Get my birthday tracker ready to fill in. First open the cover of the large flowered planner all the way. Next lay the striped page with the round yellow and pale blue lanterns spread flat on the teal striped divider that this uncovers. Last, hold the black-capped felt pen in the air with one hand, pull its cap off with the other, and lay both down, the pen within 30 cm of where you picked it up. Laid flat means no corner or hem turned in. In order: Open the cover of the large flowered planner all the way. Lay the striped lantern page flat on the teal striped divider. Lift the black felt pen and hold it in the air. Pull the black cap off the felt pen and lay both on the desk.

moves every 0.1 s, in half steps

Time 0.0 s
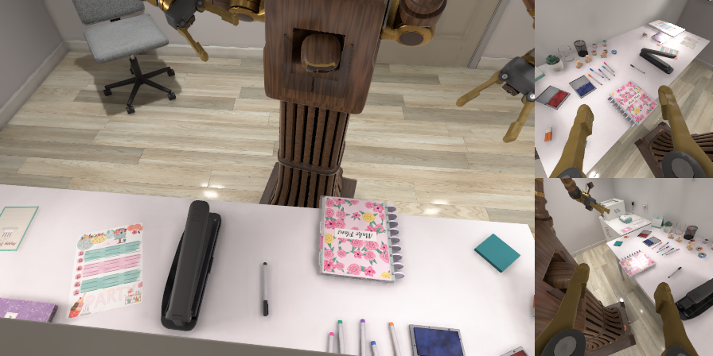C551 R470605437578542454439538430100e403608532 L605619381433554449428471563100e589544439

R502500504 L500498504
L501498503500500500500
L498500499502498504500
L489502491505496508500
L480506483507492514500
L467508474512490522500
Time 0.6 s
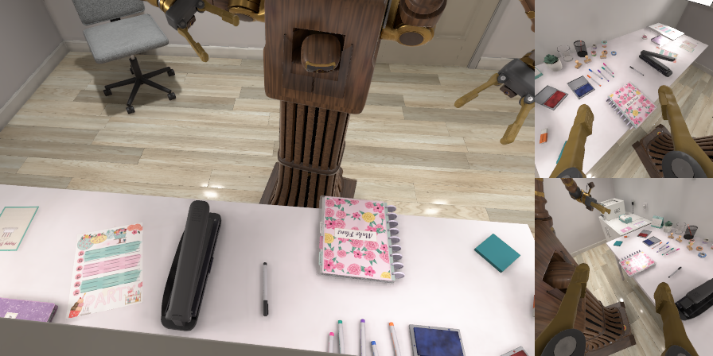C551 R470605437578542454439538430100e403608532 L603620380432553449428467562100e589544438

L453510465516486530500e482530458
L441514459523482539500e478536453
L429516452529478547500e474540448
L418520450535476553500e475544446
L409524446541474562500e474550440
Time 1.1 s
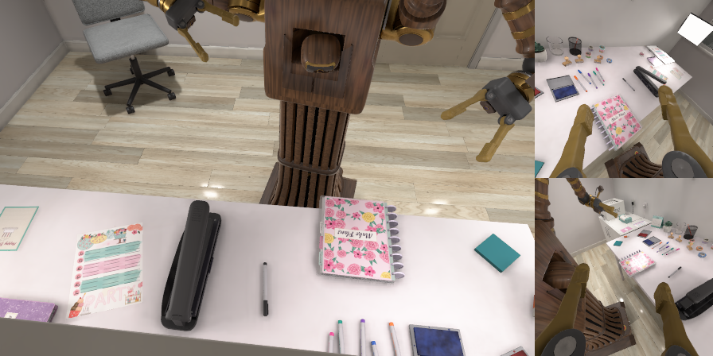C551 R470605437578542454439538430100e403608532 L591623371426542448434441546100e586548433

L400528445547474571500e474556438
L392532447555472581500e472562437
L386534448562470588500e472566437
L383538453570470595500e471570438
L382540457577470602500e469576437
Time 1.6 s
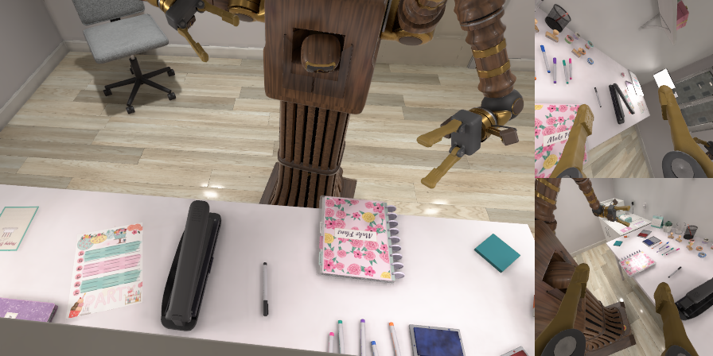C551 R470605437578542454439538430100e403608532 L573628360420522445466407512100e581557423

L385544464581472610500e468582439
L389548469587472616500e469586442
L396554476593472622500e469590444
L405560484595472629500e470592447
L414566492598472632500e471594453
